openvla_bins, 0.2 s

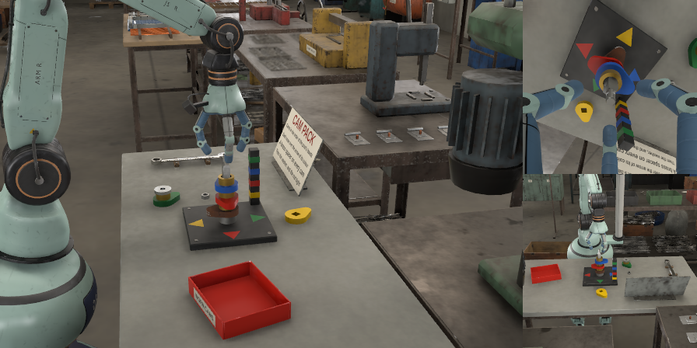R -78 -52 1315, 1 93 38, -21 -37 91, 66, tips 0 -41 146, 36 20 147, -36 21 147. Base. Camera 640, 0 -92 -38

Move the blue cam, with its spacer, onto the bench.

128 148 136 128 130 129 119 128 128 128 128 128 128 128 128 128 128 128 128
